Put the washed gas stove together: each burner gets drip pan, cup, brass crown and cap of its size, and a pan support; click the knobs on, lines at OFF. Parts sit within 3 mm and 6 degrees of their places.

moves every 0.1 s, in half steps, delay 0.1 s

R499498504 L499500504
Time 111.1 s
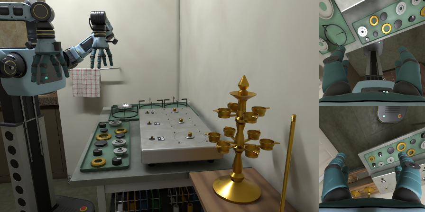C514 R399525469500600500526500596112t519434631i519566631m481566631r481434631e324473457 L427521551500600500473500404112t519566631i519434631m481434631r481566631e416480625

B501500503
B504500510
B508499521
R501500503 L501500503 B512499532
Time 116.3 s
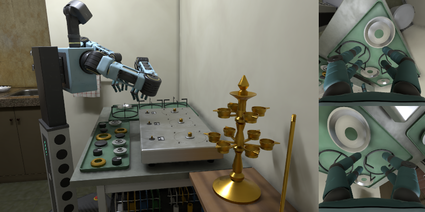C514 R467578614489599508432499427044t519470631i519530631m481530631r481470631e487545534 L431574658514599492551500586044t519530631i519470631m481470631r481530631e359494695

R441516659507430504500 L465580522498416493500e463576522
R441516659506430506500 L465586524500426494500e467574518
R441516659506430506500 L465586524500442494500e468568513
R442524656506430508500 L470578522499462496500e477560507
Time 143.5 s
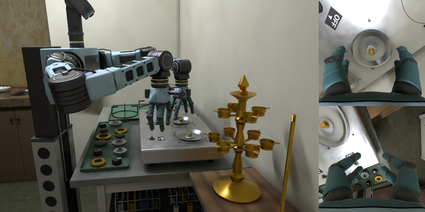C514 R499566448499600500468500405046t519469631i519531631m481530631r481470631e441527400 L524578520500600500569500573112t519566632i519434631m481434631r481566632e484513584

hold
hold
R498500518 L498488512t500488500i500512500m500512500r500488500
R500502538500504500500 L500478525501502498500
R501506568499516502500 L501472549499516497500t500489499i500510499m500510499r500490499
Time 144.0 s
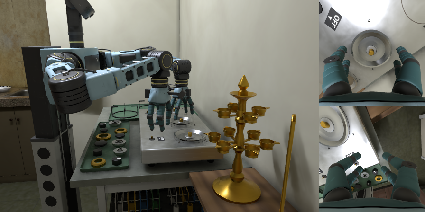C514 R499566449499600500468500405046t519469631i519531631m481530631r481470631e441527401 L524578520500600500569500573104t518560632i519440632m481440632r481560632e484513584

R503508594499530502500 L503476568497532497500t500490499i500509499m500509499r500491499
R505510618501548504500 L501482580495552496500t500489500i500510499m500510499r500490499
R506512635503562505500e584508566 L501486585493566496500t500487501i500511500m500511500r500489500
R505514637503572505500 L502490583492574497500t500487500i500512500m500512500r500489500
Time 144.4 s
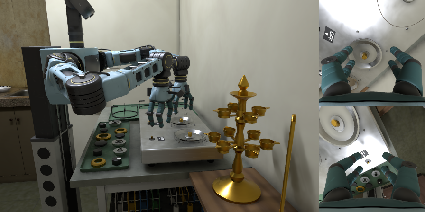C514 R500568463498600500452499412046t519469631i519531631m481530631r481470631e449529406 L525574530501600498581500559078t518546631i519452631m481452631r481548631e482511593

R505512632504578506500 L501494578492576497500t500489500i500512500m500512500r500488500
R503512623505580504500 L503496575492576497500t500495500i500512500m500512500r500488500
R503512617505580504500 L502498570492578497500t500495500i500505500m500505500r500495500
R503512613506580502500 L503498568492578499500i500505500m500505500r500495500e477508551
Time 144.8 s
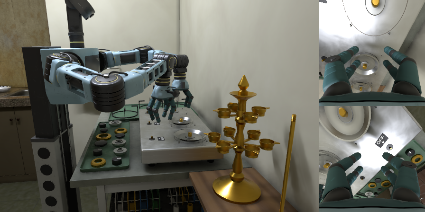C514 R501570484496600504421499439046t519469631i519531631m481530631r481470631e461531417 L525573542501600493598500522053t518534631i519465631m481465631r481535631e478512605

R501510610508580503500 L501498568491578501500i500504499m500504499r500496499e476506547
R502510608508580501500 L501498568491578501500t500494499i500510499m500510499r500490499e478506541
R503510606508580501500 L501500568491578503500t500498500i500502500m500502500r500497500
R501510606509578499500 L503500568491578503500t500501500r500501500
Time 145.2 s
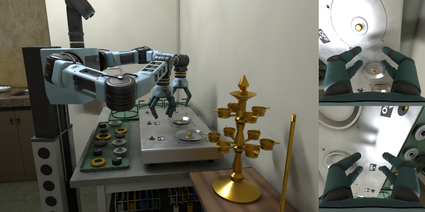C514 R501572501497600509403499477046t519469631i519531631m481530631r481470631e468534428 L526573552497599488598500480041t518529631i519471631m481472631r481528631e475513613

R501510606507580498500 L504502571492580504500r500503500
R502512608507580498500 L505504575492580504500r500502500
R501512610507580498500 L503506579492578506500
R502512614508578496500 L503512581494568506500
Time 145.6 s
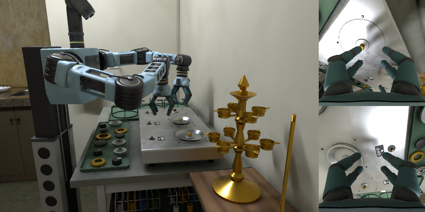C514 R502573518502599512402499520046t519469631i519531631m481530631r481470631e473536440 L526574564490599486581500441044t518531631i519470631m481470631r481530631e472515618

R502512621508578494500 L501518578496554505500
R503514632508578494500 L502524564497536501500
R503514638506578494500 L499530546
R501514631506568494500 L498526527500508500500
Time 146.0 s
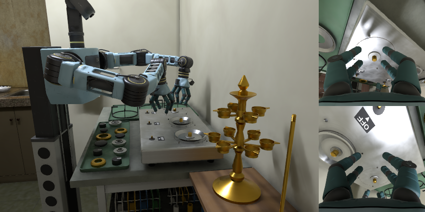C514 R503576537509599514419499558046t519469631i519531631m481530631r481470631e476537455 L527577576484598487561500421044t518531631i519470631m481470631r481530631e470517621

R501514616504554493500 L498520512
R500514589504534495500
R500514563503520497500
R500512538
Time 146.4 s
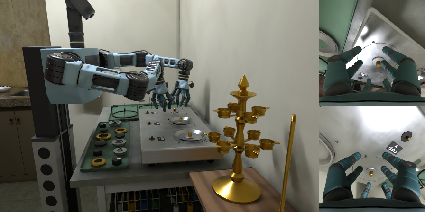C514 R503578555515598512438500579046t519469631i519531631m481530631r481470631e475536474 L527580578483598488559500420044t518531631i519470631m481470631r481530631e469519622

R499510521
hold
hold
R498500499
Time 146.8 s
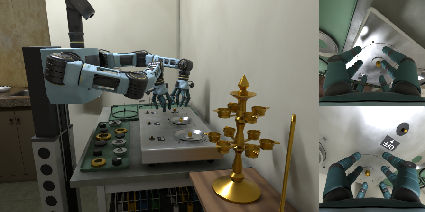C514 R503580559516598512440500580046t519469631i519531631m481530631r481470631e474536479 L527580578483598488559500420044t518531631i519470631m481470631r481530631e469519622

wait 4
L497498497
R497498497 L496498494
hold
L497498495
hold
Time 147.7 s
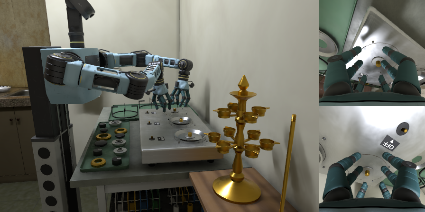C514 R503580559516598512440500580046t519469631i519531631m481530631r481470631e474536479 L527580578483598488560500420044t518531631i519470631m481470631r481530631e469519622

hold
hold
B497505502
B490516505
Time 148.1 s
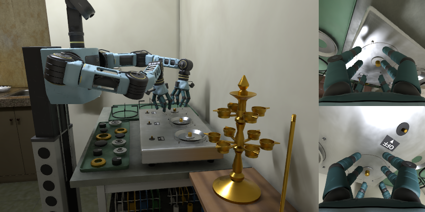C514 R503580559516598512440500580046t519469631i519531631m481530631r481470631e474536479 L527580578483598488560500420044t518531631i519470631m481470631r481530631e469519622

R496498501 B482529510
B475539514
B470547516
B468550517
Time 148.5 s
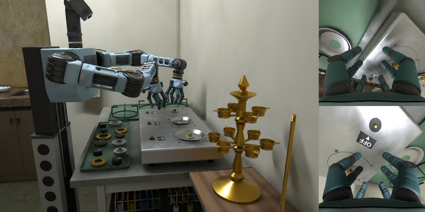C514 R494580576515598513438499578046t519469631i519531631m481530631r481470631e469536492 L518580595484598488562500422044t518531631i519470631m481470631r481530631e460519635

B468550517
B471545516
B476537513
B484526509
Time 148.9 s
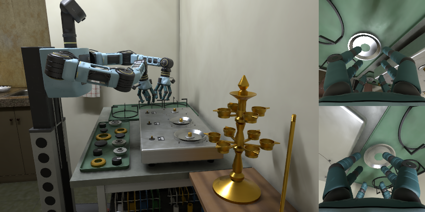C514 R479580602515598513434500575046t519469631i519531631m481530631r481470631e458536517 L501580622484598486566500425045t518531631i519470631m481470631r481530631e442519658

B492513505
hold
hold
hold
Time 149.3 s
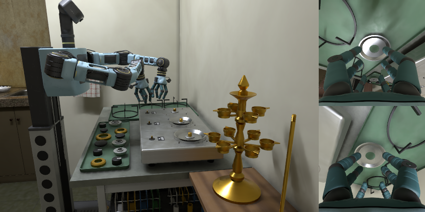C514 R476580607515598514433500574046t519469631i519531631m481530631r481470631e454536525 L497580628484598486567500426045t518531631i519470631m481470631r481530631e436519666

hold
hold
hold
hold
